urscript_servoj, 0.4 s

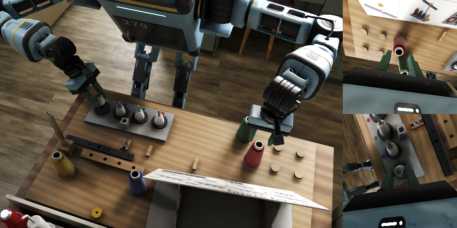R joints 111 50 -91 131 81 -58 1, 398 -86 85, 9 49 -87, 98 -18 0, 32. L joints 135 81 -101 107 95 -94 27, 438 467 154, 1 -2 -100, 2 -100 2, 45. Torso joints 385. Base. Camera 985 360 966, -56 -17 -81, -30 95 0
servoj([1.9320, 0.8718, -1.5952, 2.2810, 1.4090, -1.0052, 0.0220]) # right
rq_move(180) # right
servoj([2.3633, 1.4141, -1.7598, 1.8642, 1.6538, -1.6404, 0.4696]) # left
rq_move(151) # left
set_torso([0.385])
set_base([0.000, 0.000, 0.0000])

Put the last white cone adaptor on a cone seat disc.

servoj([1.8643, 0.8651, -1.6278, 2.2583, 1.3245, -0.9660, 0.0156]) # right
rq_move(203) # right
